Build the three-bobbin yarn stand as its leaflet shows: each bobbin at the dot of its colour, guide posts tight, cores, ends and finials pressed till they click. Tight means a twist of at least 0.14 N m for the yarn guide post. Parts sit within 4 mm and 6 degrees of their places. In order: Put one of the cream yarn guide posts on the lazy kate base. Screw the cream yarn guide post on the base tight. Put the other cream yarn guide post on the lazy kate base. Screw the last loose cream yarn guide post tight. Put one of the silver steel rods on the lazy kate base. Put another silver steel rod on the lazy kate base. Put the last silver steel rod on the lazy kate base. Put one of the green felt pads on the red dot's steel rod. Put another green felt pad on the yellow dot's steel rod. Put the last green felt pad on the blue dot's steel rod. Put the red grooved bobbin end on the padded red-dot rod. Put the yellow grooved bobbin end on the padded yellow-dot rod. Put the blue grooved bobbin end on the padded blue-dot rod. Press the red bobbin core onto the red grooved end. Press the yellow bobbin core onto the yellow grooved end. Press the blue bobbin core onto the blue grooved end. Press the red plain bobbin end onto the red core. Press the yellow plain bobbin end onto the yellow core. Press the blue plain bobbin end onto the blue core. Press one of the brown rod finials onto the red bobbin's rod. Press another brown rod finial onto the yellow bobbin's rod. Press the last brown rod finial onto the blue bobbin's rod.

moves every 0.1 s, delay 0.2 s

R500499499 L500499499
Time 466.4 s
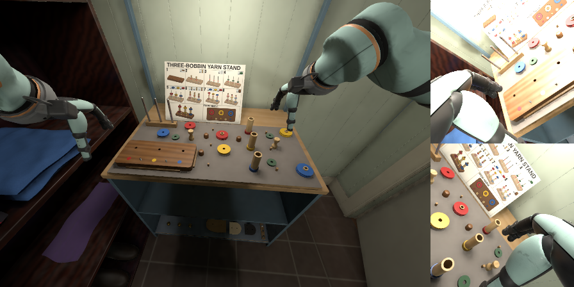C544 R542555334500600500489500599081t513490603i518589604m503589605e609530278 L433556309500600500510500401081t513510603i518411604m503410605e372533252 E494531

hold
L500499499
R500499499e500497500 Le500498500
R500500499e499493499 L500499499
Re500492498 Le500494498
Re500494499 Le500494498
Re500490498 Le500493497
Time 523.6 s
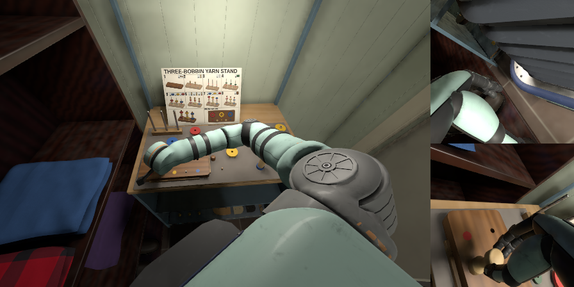C552 R445632323500600500440500580019t513523604i518555605m504554604e529589332 L442744197504596472513472405081t513510603i518411604m503410605e445624170 E464548

R501499500500481500500t499499500i500501500m500502500
R501499500500469500500t500498500i500502500m500503500
R501499499500458500500t500498500i500503500m500503500
R501498499499453500500t500498500i500502500
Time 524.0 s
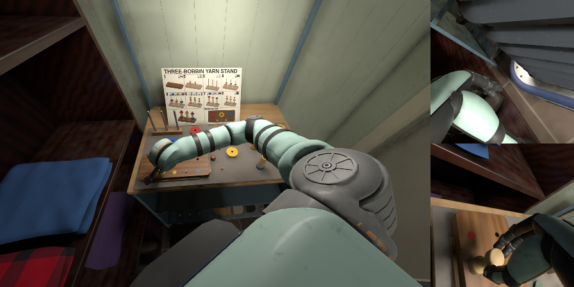C552 R445633323501600500415500552024t512521604i518558605m503556605e534585335 L442744197504596472513472405081t513510603i518411604m503410605e445624170 E464548

R501498500499451500500
R501498501499452500500m500501500
R500497501499453501500
R499497501499452501500
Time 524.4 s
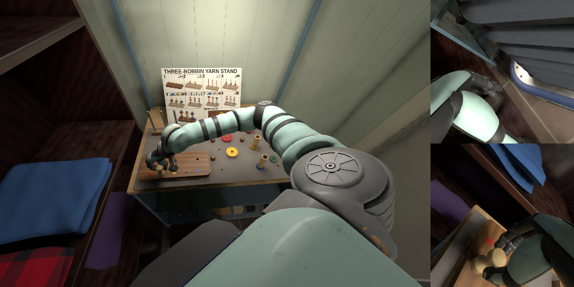C552 R445633323501600501402501481027t512520604i518560605m503558605e538574340 L442744197504596472513472405081t513510603i518411604m503410605e445624170 E464548

R500498500499452500500
R500498498499452500500
R500498498499452500500
R500498498499452500500
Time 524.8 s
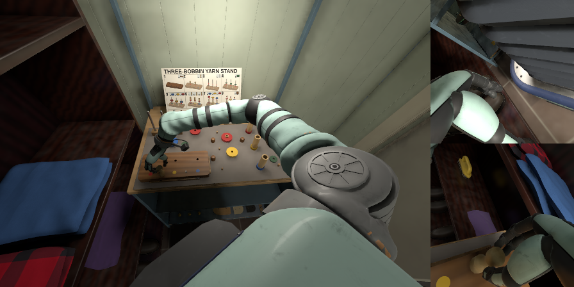C552 R445633323500600501433501426027t512520604i518560605m503559605e529573339 L442744197504596472513472405081t513510603i518411604m503410605e445624170 E464548

R500498498500452500500
R500498499500451499500m500501501
R500498499500451499500
R500498498501452500500
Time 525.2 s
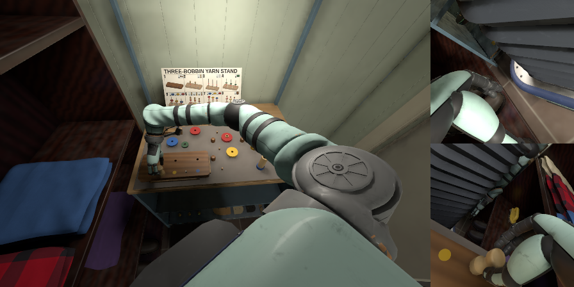C552 R445632323499600499510499400027t512520604i518560605m503559605e511574334 L442744197504596472513472405081t513510603i518411604m503410605e445624170 E464548

R501498498501455500500
R501498499501472499500
hold
R501498500501498499500
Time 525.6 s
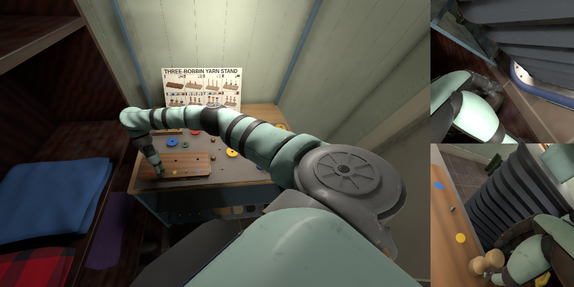C552 R445632323500600499557500418028t512520604i518560605m503560606e498572327 L443744197504596472513472405081t513510603i518411604m503410605e446624170 E464548

hold
R502499500500500500500
R501499499
Rt500503500i500497500m500496500
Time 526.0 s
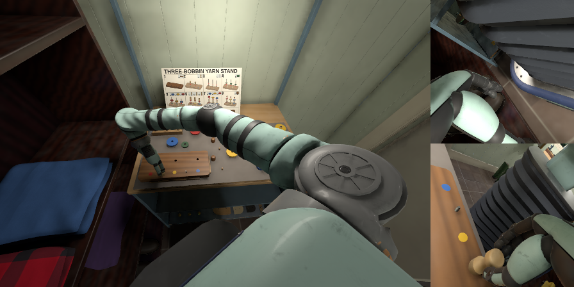C552 R445632323500600500558500419028t512520604i518560605m503560606e497572326 L443744197504596472513472405081t513510603i518411604m503410605e445624170 E464548

R501498499500501500500t500505500i500495500m500494500
R502499500500502500500i500495500m500494500
R502499500500503500500t501500500i500499500m500499500
R501499499500505500500t502512497i500493498m500497498
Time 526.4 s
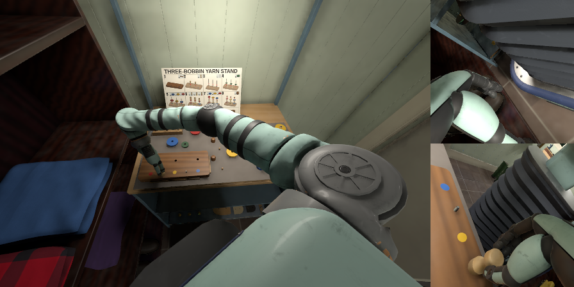C552 R445632323500600500556499417021t512522605i518556606m503554606e497572327 L443744197504596472513472405081t513510603i518411604m503410605e445624170 E464548

R501499499500512500500t503523492i499486495m500494497
R501498500500521500500t503527489i499484493m500492496
R502498500500533501500t503525490i499485494
R502498499500542501500i499484494m501492497e536504519
